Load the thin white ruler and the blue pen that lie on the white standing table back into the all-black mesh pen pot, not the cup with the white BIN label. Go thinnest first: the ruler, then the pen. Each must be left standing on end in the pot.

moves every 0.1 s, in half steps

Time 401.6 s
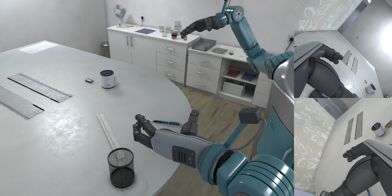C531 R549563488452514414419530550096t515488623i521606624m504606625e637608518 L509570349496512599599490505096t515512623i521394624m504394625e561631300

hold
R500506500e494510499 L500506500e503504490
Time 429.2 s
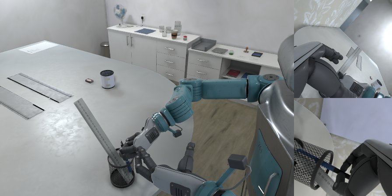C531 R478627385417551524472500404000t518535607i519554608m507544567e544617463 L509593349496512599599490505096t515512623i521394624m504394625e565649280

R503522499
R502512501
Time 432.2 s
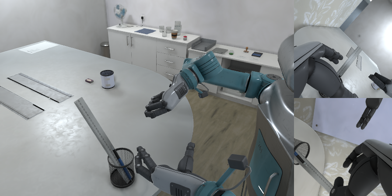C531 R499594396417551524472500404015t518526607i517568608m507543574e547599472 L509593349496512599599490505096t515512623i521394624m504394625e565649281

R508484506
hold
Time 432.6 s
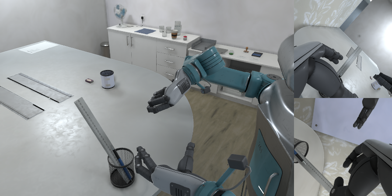C531 R500592397417551524472500404015t518526607i517568608m507543574e547597472 L509593349496512599599490505096t515512623i521394624m504394625e565649281

hold
hold
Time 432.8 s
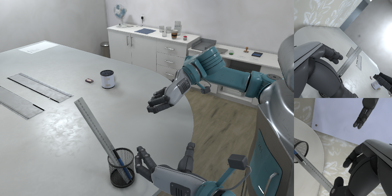C531 R500592397417551524472500404015t518526607i517568608m507543574e547597472 L509593349496512599599490505096t515512623i521394624m504394625e565649281

hold
hold
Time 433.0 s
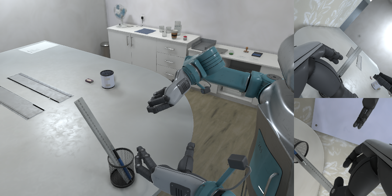C531 R500592397417551524472500404015t518526607i517568608m507543574e547597472 L509593349496512599599490505096t515512623i521394624m504394625e565649281

hold
hold
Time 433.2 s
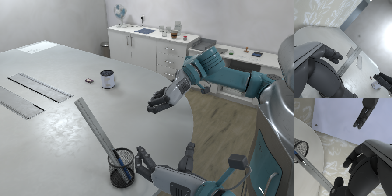C531 R500592397417551524472500404015t518526607i517568608m507543574e547598472 L509593349496512599599490505096t515512623i521394624m504394625e565649281

done
